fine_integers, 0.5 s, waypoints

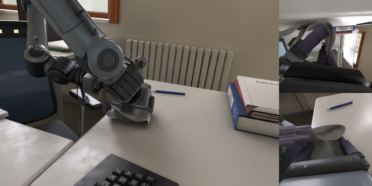R 500 20 22, 0 79 -61, 100 0 0, 89. L 471 26 80, 99 0 -11, 3 97 25, 6. Base. Camera 599 -557 291, -14 92 -36, 98 18 7
50016,2033,2192,-16781,-16661,-8226,8900,47136,2616,7953,2100,16707,1912,632,0,0,0

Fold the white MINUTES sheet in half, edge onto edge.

49853,1902,1917,-16923,-16734,-8201,8912,47100,1917,8092,2754,16567,2463,10,-10,-9,-6
